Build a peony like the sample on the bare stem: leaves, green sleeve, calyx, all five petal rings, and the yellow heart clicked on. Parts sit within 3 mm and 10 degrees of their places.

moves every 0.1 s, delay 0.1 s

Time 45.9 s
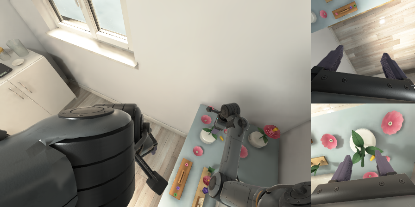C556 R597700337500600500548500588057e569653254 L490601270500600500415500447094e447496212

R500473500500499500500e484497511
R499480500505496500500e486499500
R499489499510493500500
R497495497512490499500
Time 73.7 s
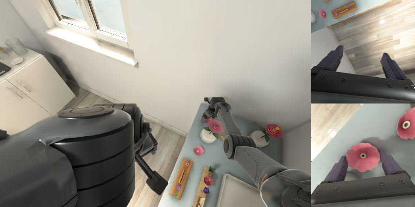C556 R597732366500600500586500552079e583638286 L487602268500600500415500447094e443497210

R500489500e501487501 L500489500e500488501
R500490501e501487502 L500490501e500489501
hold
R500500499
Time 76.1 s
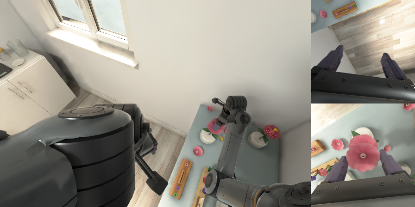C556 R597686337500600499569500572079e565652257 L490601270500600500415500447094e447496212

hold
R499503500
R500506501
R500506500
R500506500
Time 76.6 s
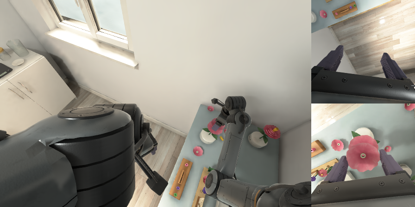C556 R596687337500600499569500572079e566652256 L490601270500600500415500447094e447496212

R500508500
R500510500
R500514500
R500517500
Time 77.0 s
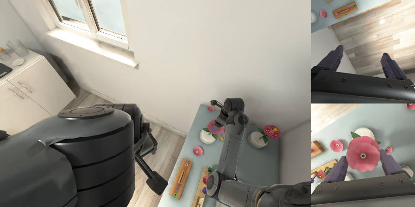C556 R596691337500600499569500572079e567653255 L490601270500600500415500447094e447496212

R500514500
R500509500500500500510
R500504500
hold
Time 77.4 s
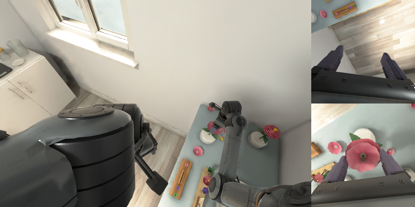C556 R596697337500600499569500572079e569653253 L490601270500600500415500447094e447496212

R500500500
hold
hold
hold
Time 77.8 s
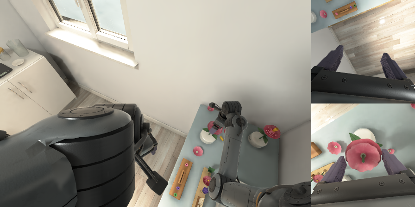C556 R596697337500600499569500572089e569653253 L490601270500600500415500447094e447496212

hold
hold
R500490500
R499481499
R495480495500501500500
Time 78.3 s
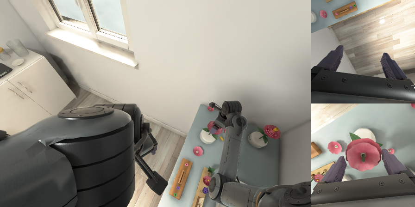C556 R596695337500600499569500572089e568653254 L490601270500600500415500447094e447496212

R490484487500503500495e486500492
R481491475500504500500e482502478
R473498466500505500500e481502465
R469504460500505500500e488501455
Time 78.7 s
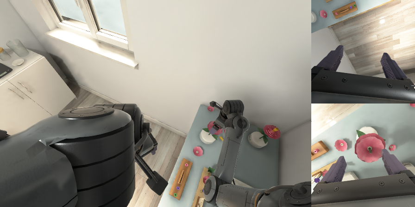C556 R592688331500600500572500569089e562653249 L490601270500600500415500447094e447496212

R470509462500505500500e501500449
R475523467500505501495e515498451
R480537475500505501500e523497458
R487546483500505500495e522497472
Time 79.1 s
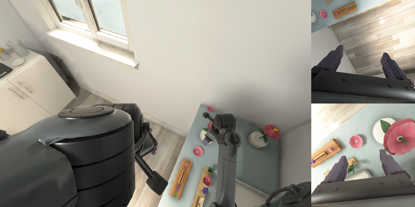C556 R579693315500600500577500564079e563653228 L490600270500600500415500447094e447496212

R493550490500505500500e516498486
R497552496500505501500
R499550499500505501500
R499540500500505500500
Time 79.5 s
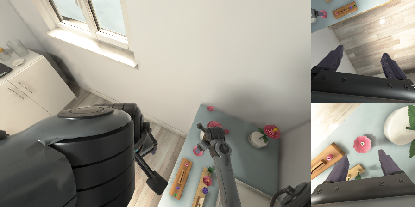C556 R575715310500600500582500557074e570652220 L490601270500600500415500447094e447496212

R500527500501505500500
R500514500
hold
hold
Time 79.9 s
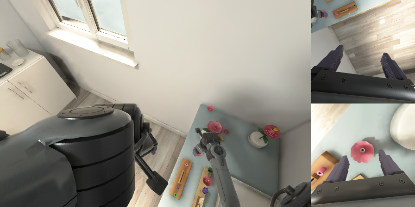C556 R575728309500600500585500552074e572653221 L490601270500600500415500447094e447496212

hold
R499505501
R498510501
R499511501
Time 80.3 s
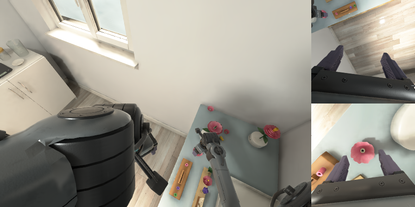C556 R574729310500600500585500552074e572653222 L490601270500600500415500447094e447496212

R500510500
R500508500
R500505501
R500503500
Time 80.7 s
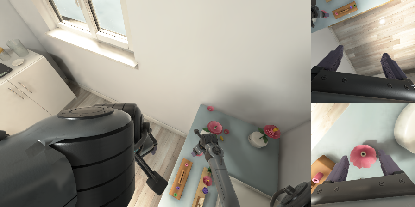C556 R574733310500600500585500552074e573653223 L490601270500600500415500447094e447496212

R500501500
hold
R500500500499500500497
R500500500499500500496
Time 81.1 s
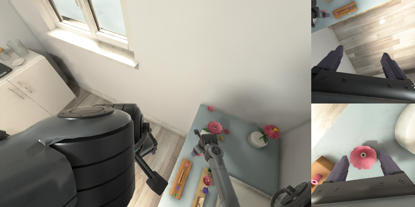C556 R574734310500600500585500552074e573653223 L490601270500600500415500447094e447496212

hold
hold
R500500500500500500497
hold
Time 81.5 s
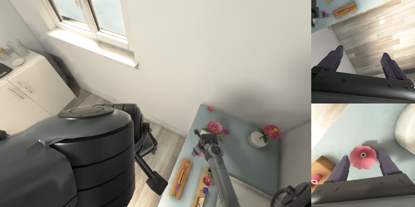C556 R574734310500600499585500552070e573653224 L490601270500600500415500447094e447496212

R500500500500500500497
hold
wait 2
R500488501
R501474502500498500500
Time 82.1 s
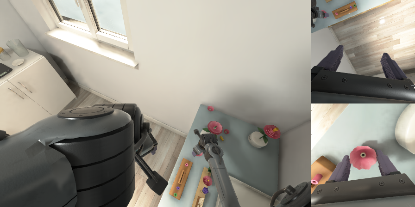C556 R574733310500600499585501552065e573653224 L490601270500600500415500447094e447496212

R504461505500496500500
R507452508500496500500
R508447510500495500500
R509447511500494500500
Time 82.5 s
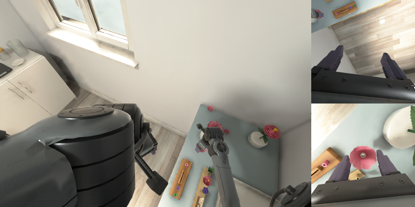C556 R576715313500600500582500557065e571653222 L490601270500600500415500447094e447496212

R510447512500495500500
R511448514500495500500e492502522
R516453519500495499500e495503532
R522462526499495499500e500503540
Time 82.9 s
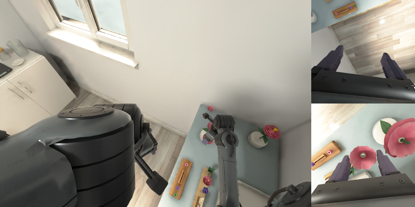C556 R581692318500600500577500563065e567654229 L490601270500600500415500447094e447496212

R528477534499494500500
R531492538500494500500
R526502530500495500500
R517507520500495500500
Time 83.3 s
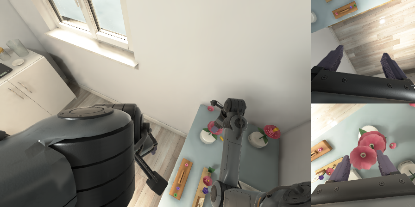C556 R593683333500600500572500570065e569654247 L490600270500600500415500447094e447496212

R508506510
hold
hold
hold
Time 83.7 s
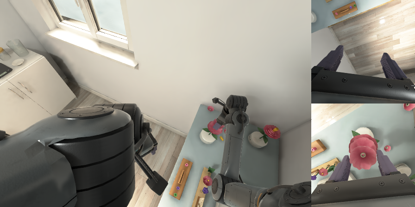C556 R597685336500600500569500572065e571653253 L490601270500600500415500447094e447496212

R500502500
R500505501
R500506500
R500505500
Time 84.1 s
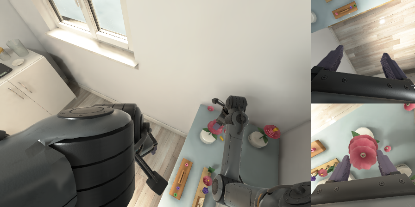C556 R594687339500600500568500573065e570653254 L488601270500600500416500446094e446496212

R500506500
R500508500
R500512500
R500515500
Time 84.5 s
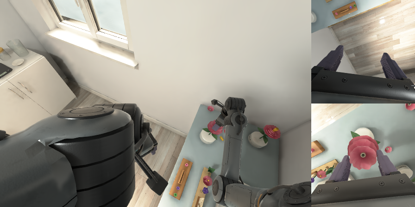C556 R597690337500600500569500572065e572653252 L490601270500600500415500447094e447496212

R500512500
R500507500500500500510
R500504500
hold
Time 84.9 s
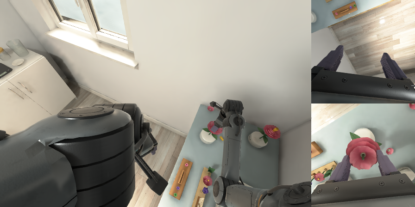C556 R594694339500600500568500573065e571654253 L488601270500600500416500446094e446496212

hold
hold
hold
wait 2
R500491500
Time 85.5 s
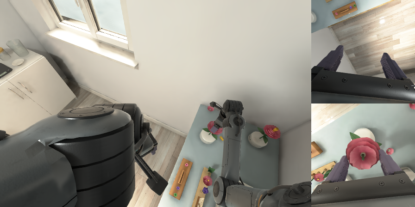C556 R594695338500600500568500573075e571654252 L488601270500600500416500446094e446496212

R501484502500498499500
R503484509500492499500
R505489515499486498495
R507494520498484498500
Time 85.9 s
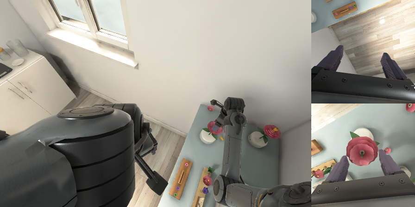C556 R595690340501600500564500577075e571653255 L488601270500600500416500446094e446496212

R508498522498483498500
R507500523499483497500
R507501523499483497500
R508501523499483498495
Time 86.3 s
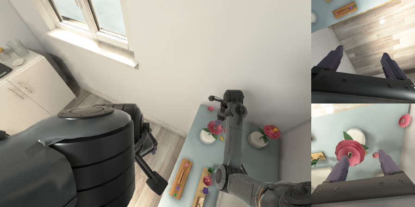C556 R600688348505600498544500590070e577651263 L490601270500600500415500447094e447496212

R508501523500483498500
R507502523500483497495
R507503523500484497500
R508502523500484497500
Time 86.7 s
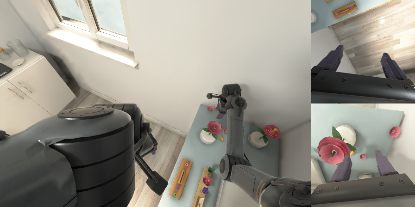C556 R604689358510600498519500598060e582647271 L490601270500600500415500447094e447496212

R508503523500483497500
R507503524500483497500
R507503524501483497500
R507503524501483498500
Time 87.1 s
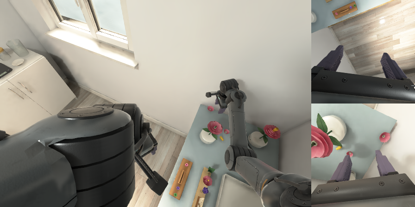C556 R604690370515599501492500600060e586642281 L488601270500600500416500446094e446496212

R507504523501483498500
R507503524501483497500e514483519
R507503523501484497500
R507502524501484498500
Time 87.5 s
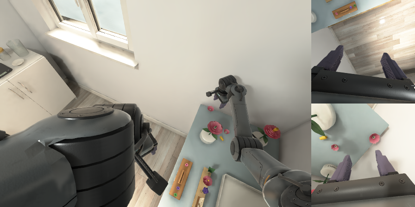C556 R607692381518598506466500594060e591636289 L488601270500600500416500446094e446496212

R506504523501483498500
R506506523502483498500
R506508521502483498500
R504512514502483498500
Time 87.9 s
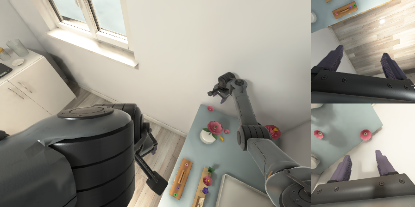C556 R610694391519597513443500582060e596627297 L488601270500600500416500446094e446496212

R502514507502485498500
R501510502501491499500
hold
hold
